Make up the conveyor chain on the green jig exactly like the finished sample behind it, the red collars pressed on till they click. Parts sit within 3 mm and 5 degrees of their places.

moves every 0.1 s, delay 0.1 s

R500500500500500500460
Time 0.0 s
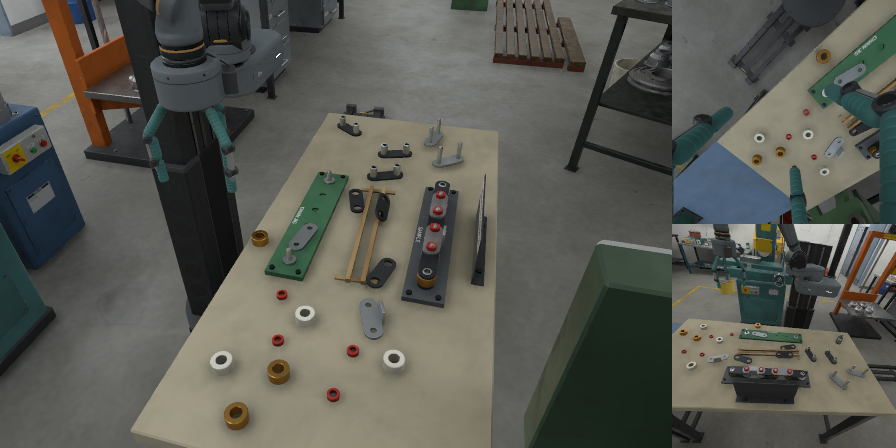C538 R444618432500600500526500597128e442521486

R505502505500505500460
R514504513500514500460
R521506521500524500460
R526507525500532500460
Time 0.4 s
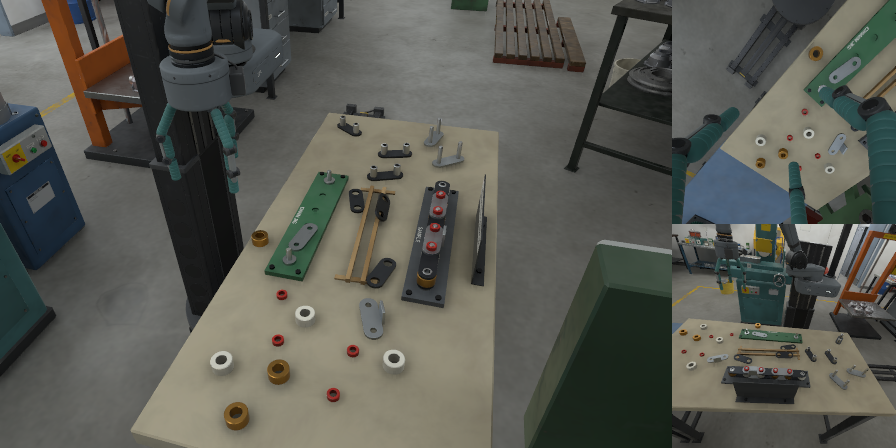C538 R448619435500600500539500592111e443520488

R527508526500536500461
R524507524500537500500
R523507523501538500500
R523507522501538500500
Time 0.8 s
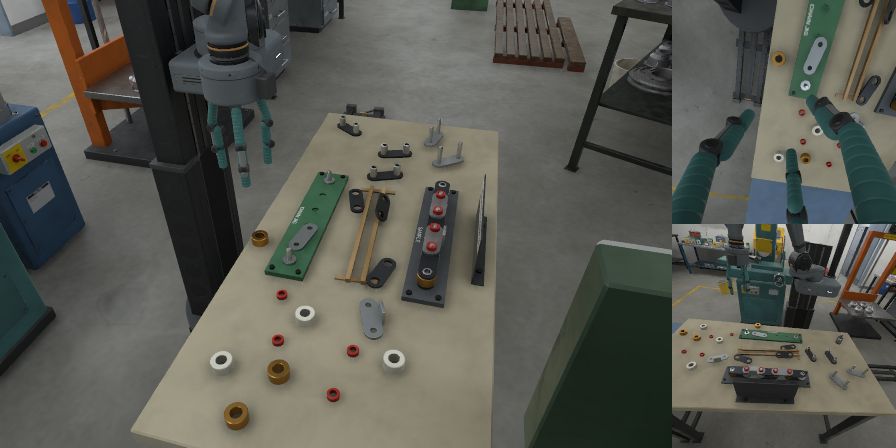C538 R459622446500600499582500558075e452518496

R523507522500537500500
R523507523500538500500
R525507525501538500500
R526508526501537500500
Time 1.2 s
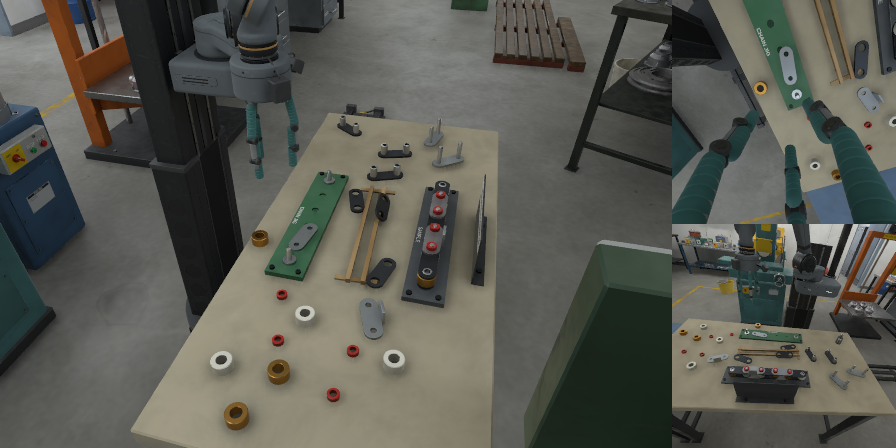C538 R469625456500600500600500503068e459517503

R525508524500532500500
R521506521500525500500
R514504514500515500500
R505502505500506500500
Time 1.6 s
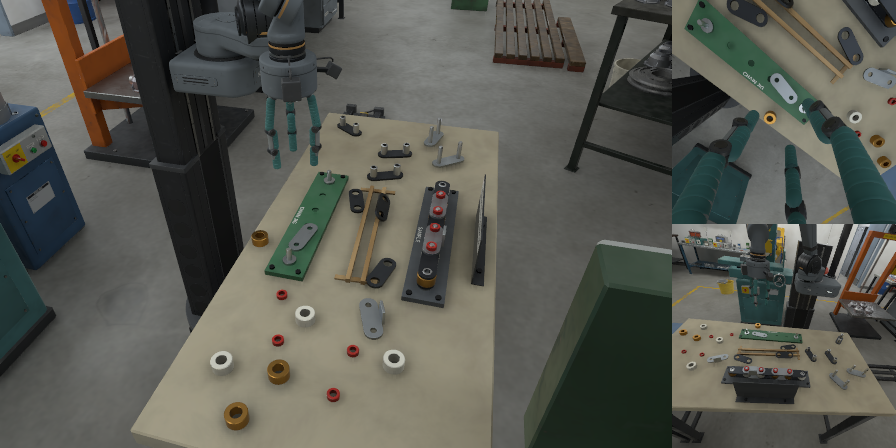C538 R480628466500600500592500461068e467516509

R500500500
hold
hold
R501502500
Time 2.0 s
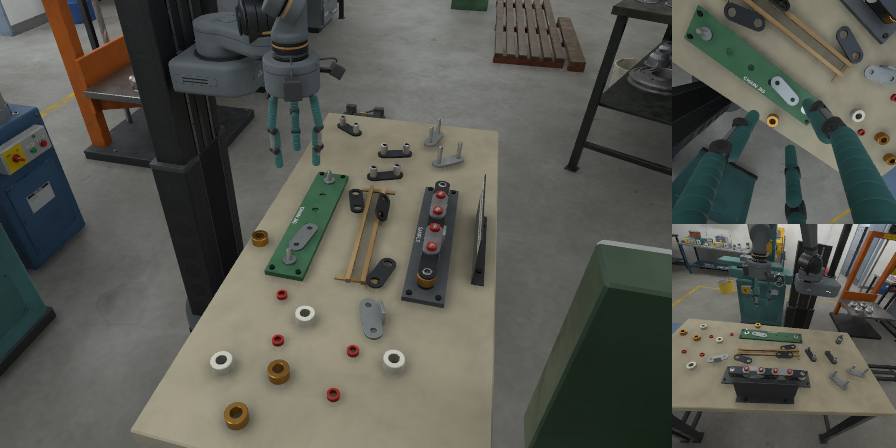C538 R480629467500600500591500458068e468516510

R500508499e500508499
R500516500e500516500
R500521500e500521499
R500525500e501522497
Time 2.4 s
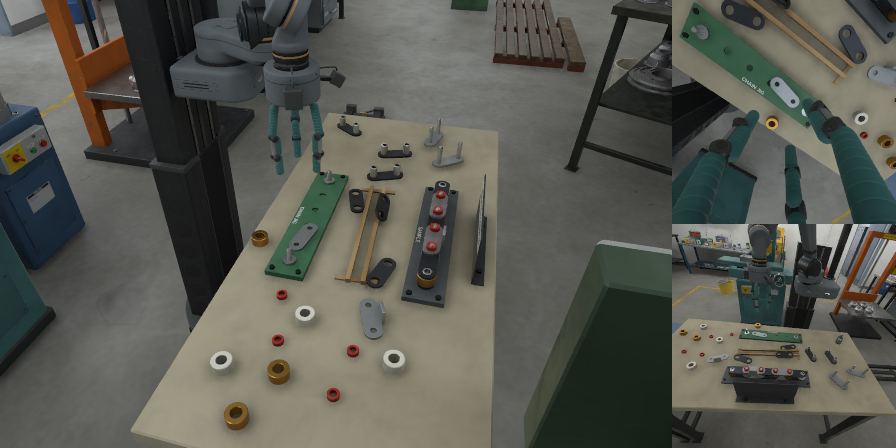C538 R480634467500600500591500458068e468520510

R500524500e501521497
R500520500e500520499
R500518500e500520501
R500519500e500520501
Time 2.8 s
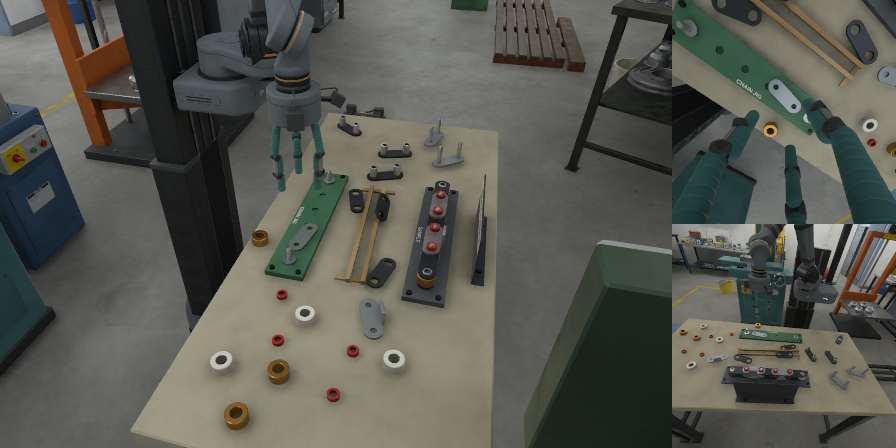C538 R480645467500600500591500458068e468531509

R500520500e500520500
R500519500e500520500
R500519500e499520501
R500515500e499519503
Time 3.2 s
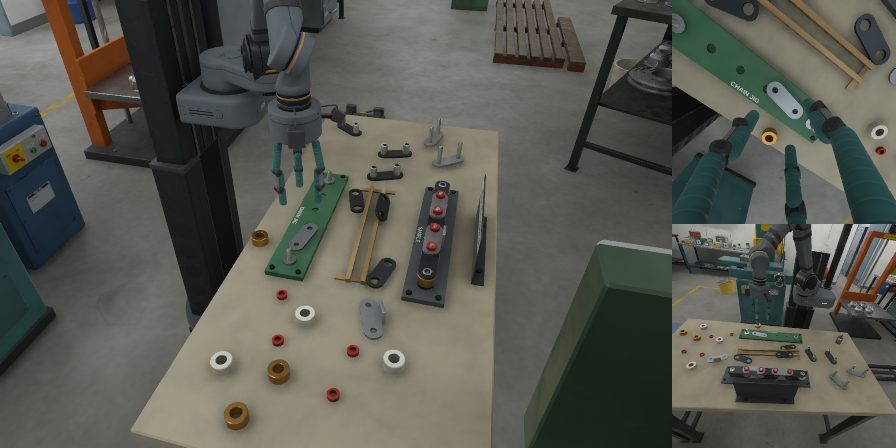C538 R480652467500600500591500458068e468538509

R500508500e499512503
hold
hold
hold
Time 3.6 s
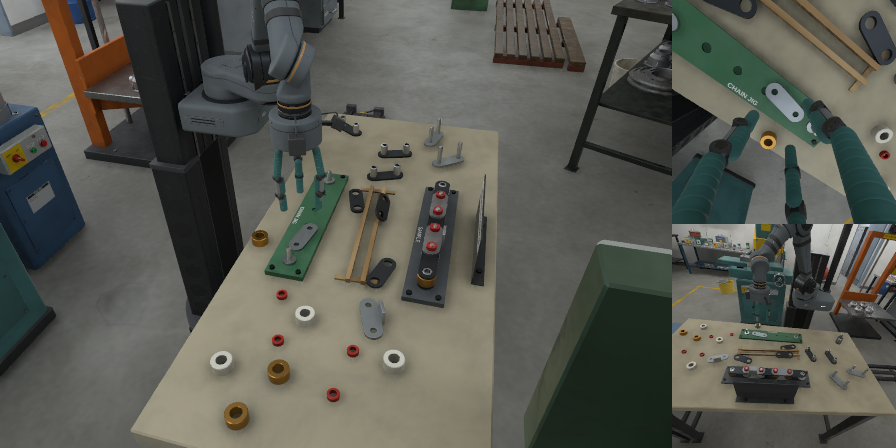C538 R480655467500600500591500458068e468543510

hold
R500503501
R498515501
R497528500501500501500
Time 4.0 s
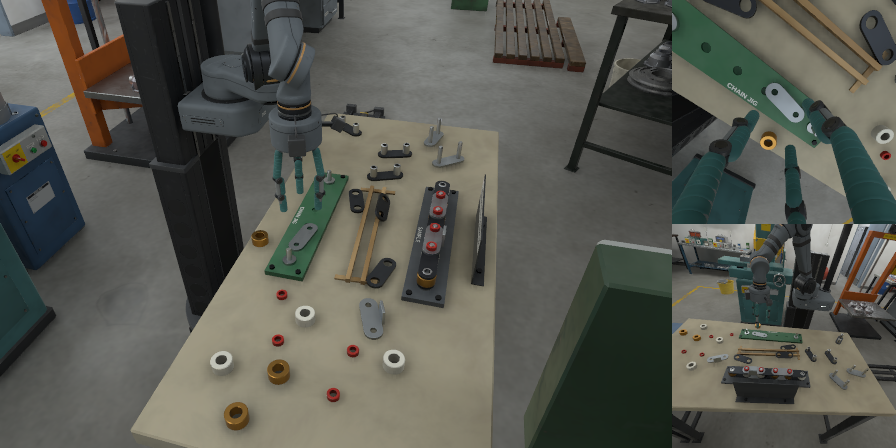C538 R480657467500600500591500458068e468543510

R497537500
R498540500500501501500
R498537501
R498530501
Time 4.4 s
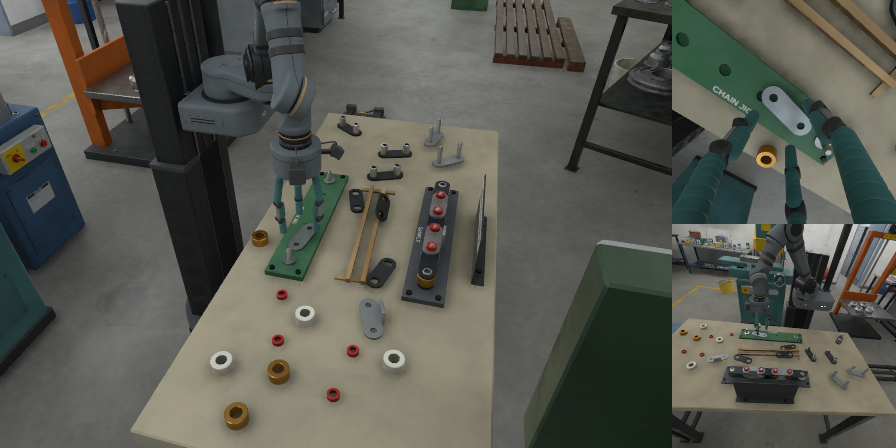C538 R479673467498600501591502458068e471549500

R499516500
hold
hold
R500500500500500500476
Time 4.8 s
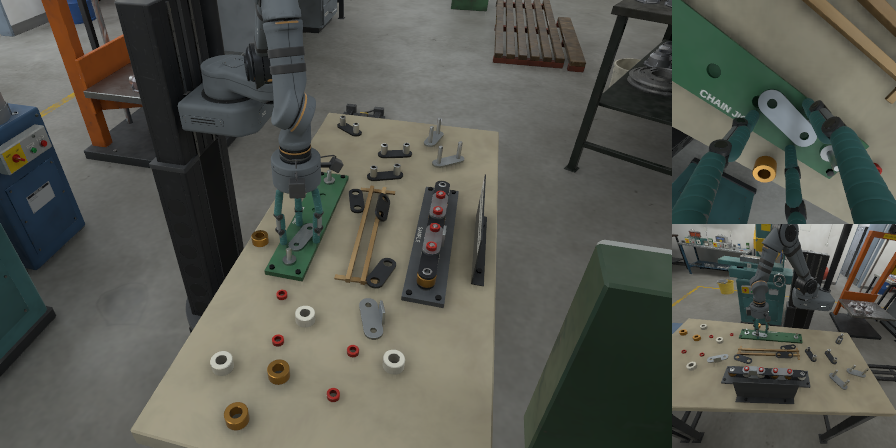C538 R478679467499600501591501458068e473553494

hold
hold
hold
hold
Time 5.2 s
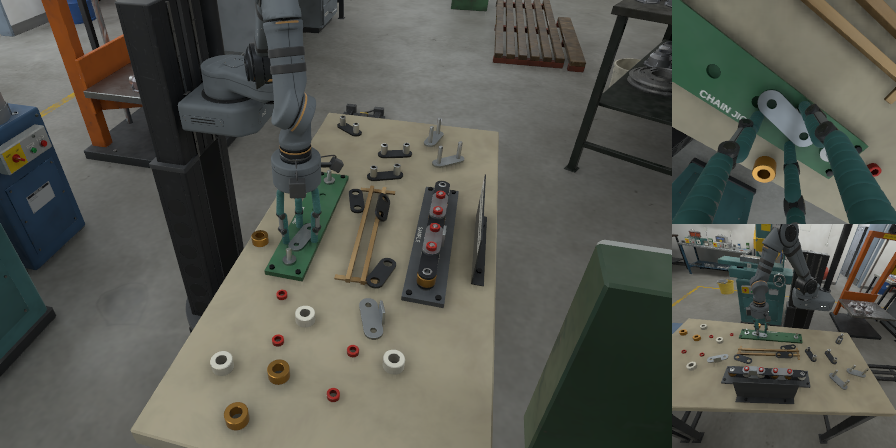C538 R479679467499600501591501458053e473553494

hold
hold
hold
R499498500
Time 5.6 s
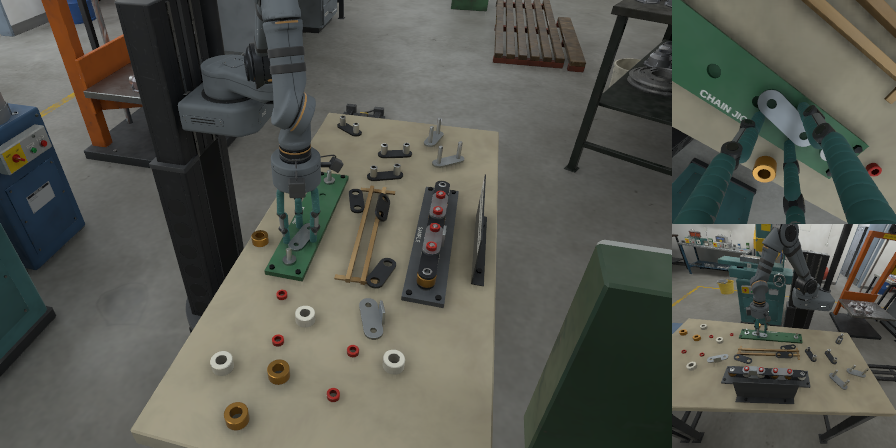C538 R479679467499600501591501458052e473553494

R498487497
R495474491500499500500
R488467478500497500500
R480468463500496500500
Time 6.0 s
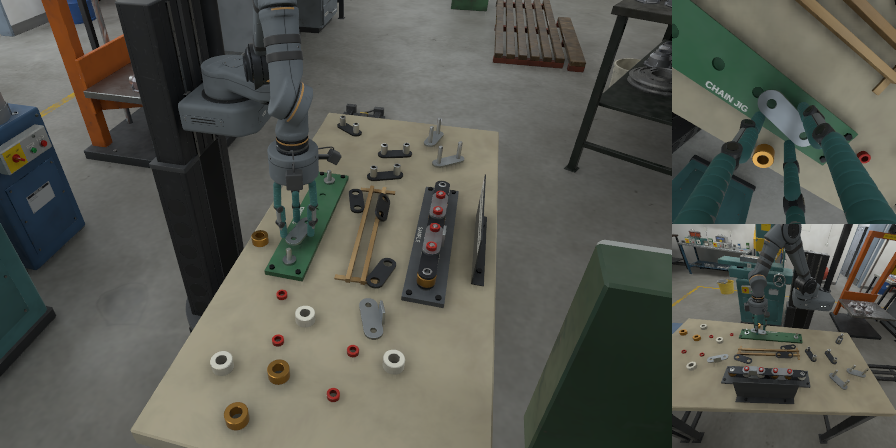C538 R476669462498600500591502459052e469549498

R474478452500495499500
R471490447500494499500
R471503446500494499500
R472514449499494499500
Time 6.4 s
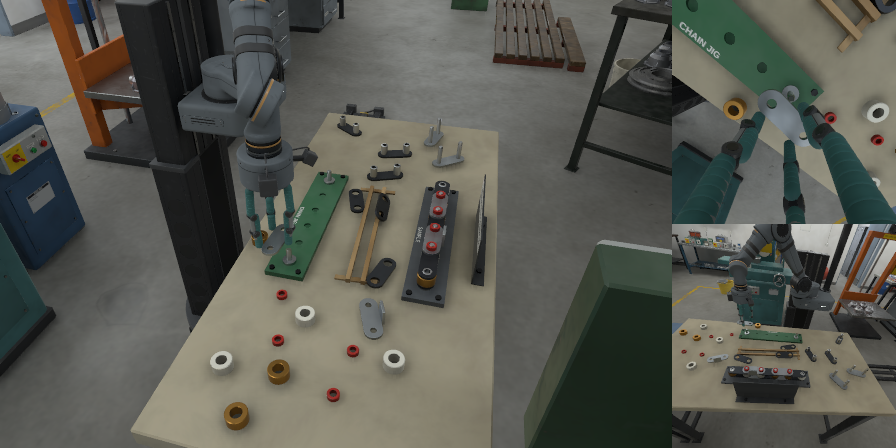C538 R465663443499600502594501466052e461551490

R474526453498494499500
R477534458498495499500
R485535470
R492529484
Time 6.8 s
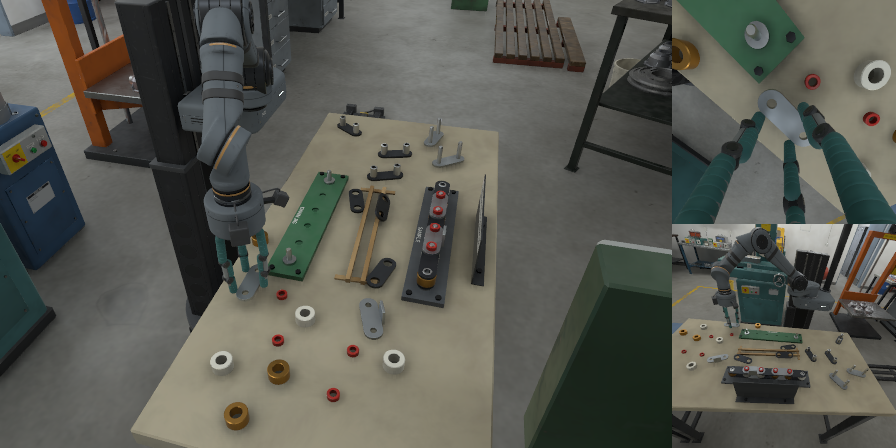C538 R454677423500600502597500474052e452568469

R498518494
R500507499
R500502500
hold
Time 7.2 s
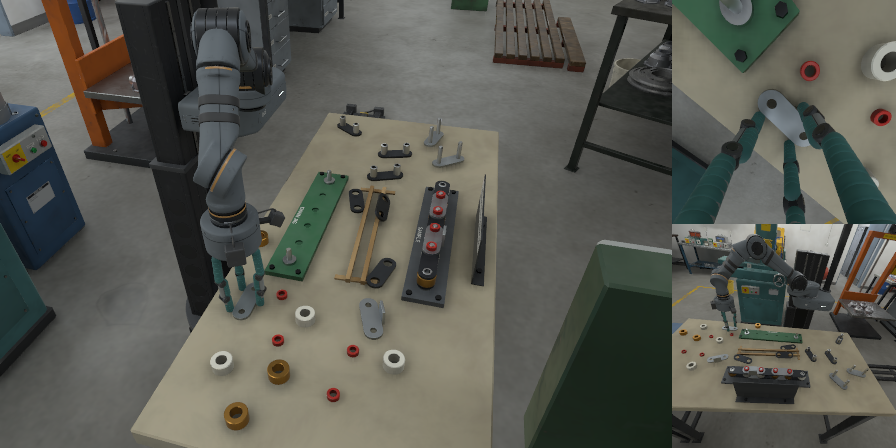C538 R453682421500600500597500474052e451571467

hold
R501502501500499500516
hold
hold
R500501500
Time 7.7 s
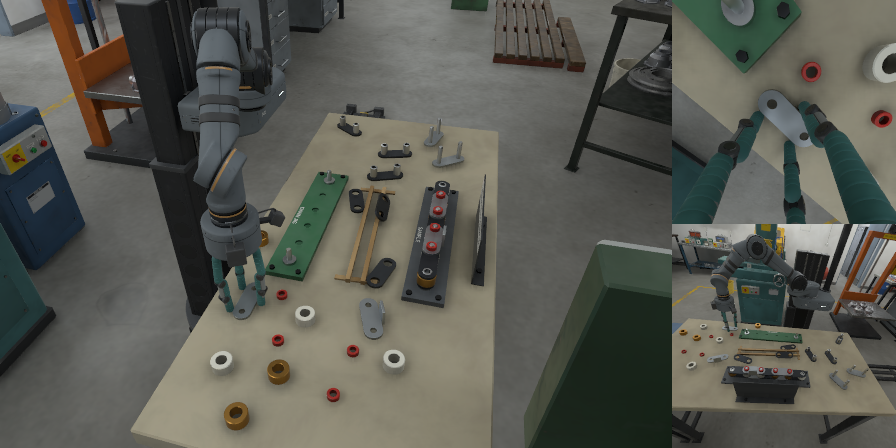C538 R453682421500600500597500475063e452571467

hold
hold
R501494500
R503484502
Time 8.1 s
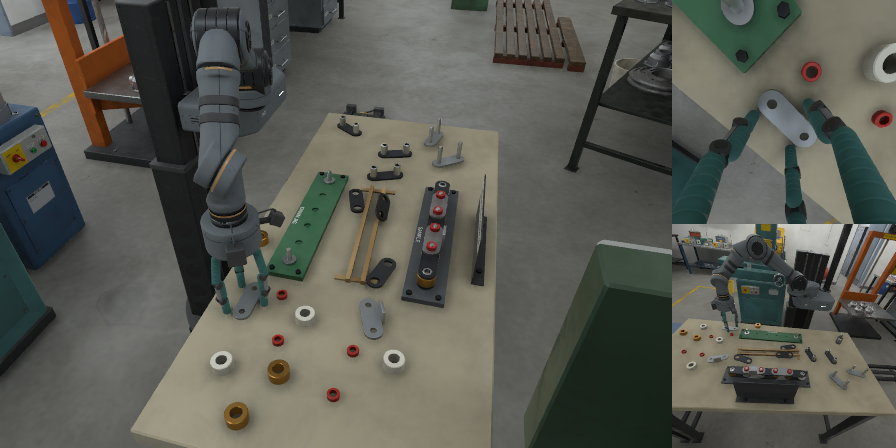C538 R453682421500600500597500475068e452571467

R509473510500498500500
R520465521500493500500
R531466531500488500500
R538475539501484500500
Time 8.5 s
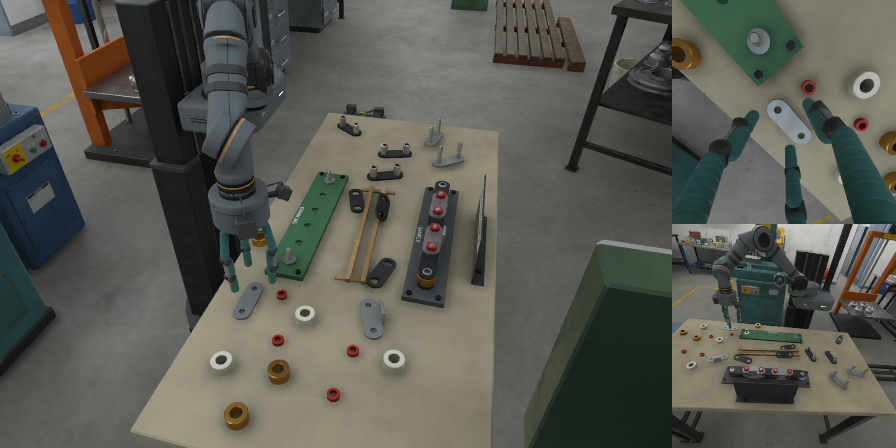C538 R461668429501600499599499485068e456559478

R541485543501481500500
R543492544501480501500
R544497545501479501500
R544500545501477500500
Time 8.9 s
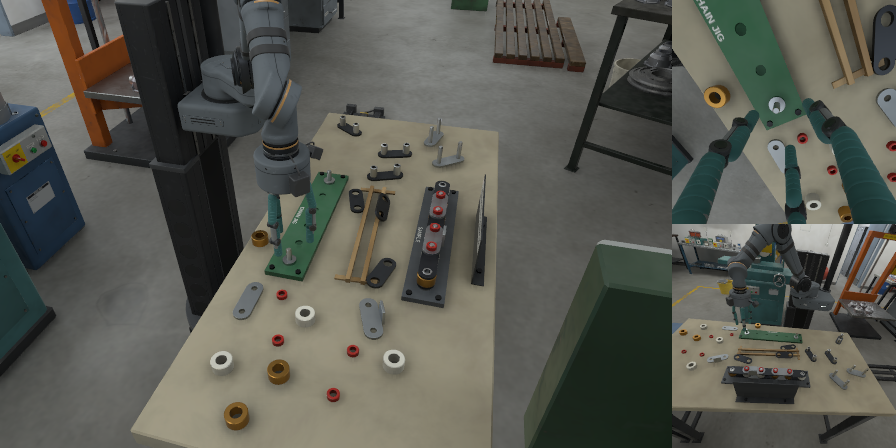C538 R478663446500600499599500511068e465552489

R543501545501476500500
R543500545501475500500
R544500545501474500500
R544500545501474500500
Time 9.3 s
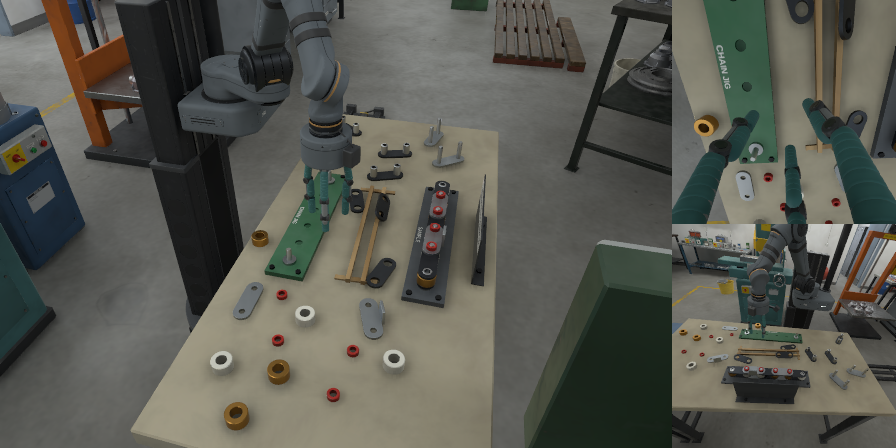C538 R497663466500600500589500547068e476548502

R543501545501474500500
R543500545500474500500
R543500545500473499500
R543500545501473499500
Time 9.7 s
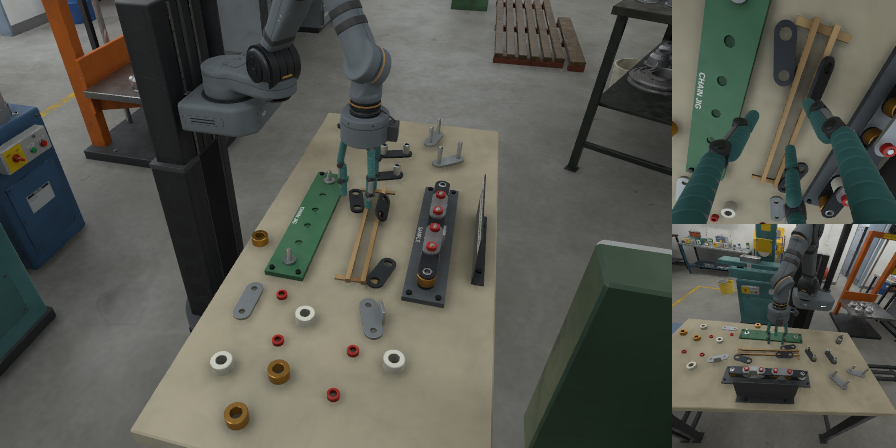C538 R516663486499600499563501578068e487547514

R543500544501474500500
R544500543501475500500
R544501545500474500500
R543501545500475499500
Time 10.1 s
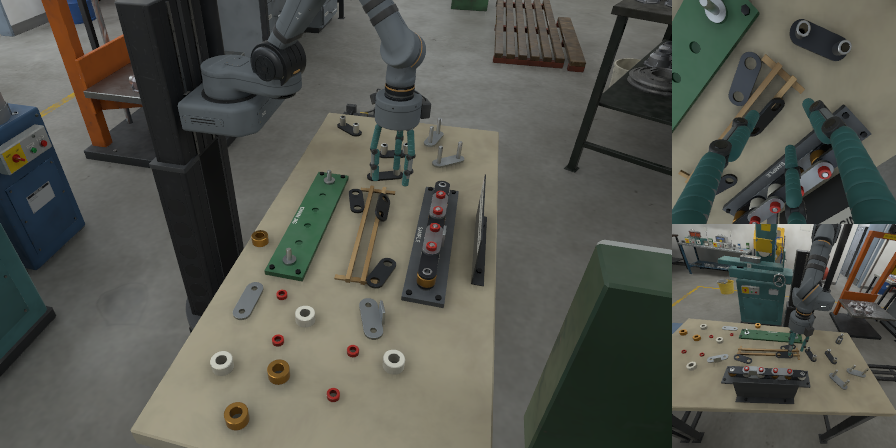C538 R538664508499600499522501598068e501549529

R543500544501476499500
R544500544501477499500
R544500544501479500500
R543500544500480500500
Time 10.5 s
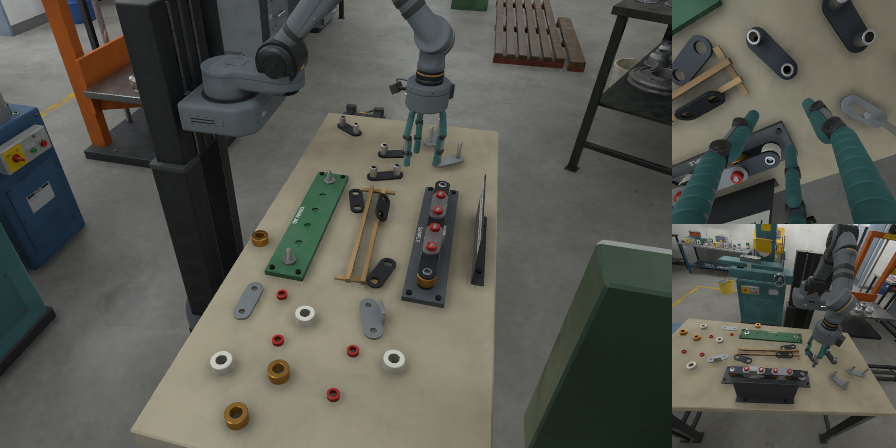C538 R555664526499600500490500600068e509552537

R543500544500481499500
R542500543500483499500
R535501536501487499500
R525501525501491499500
